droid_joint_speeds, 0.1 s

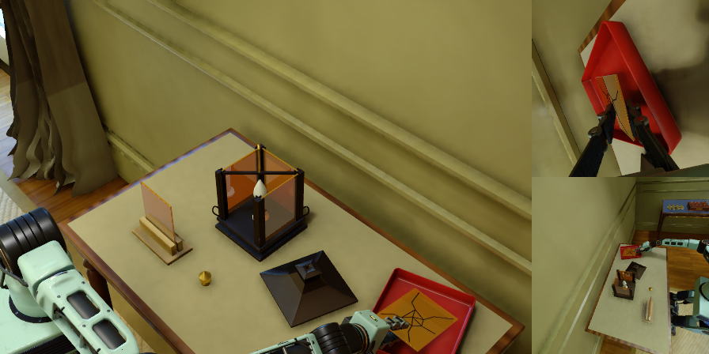R joints 82 101 79 79 -76 27 61, 670 -336 45, 78 17 -60, -59 -12 -80, 22. Torso joints 374. Base. Camera 0 -965 1285, 36 65 -66, 87 -50 -2

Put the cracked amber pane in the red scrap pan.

[-0.18, -0.41, -0.19, -0.02, -0.01, 0.32, 0.41, 0.84, -0.001, 0.000, 0.000, 0.00]
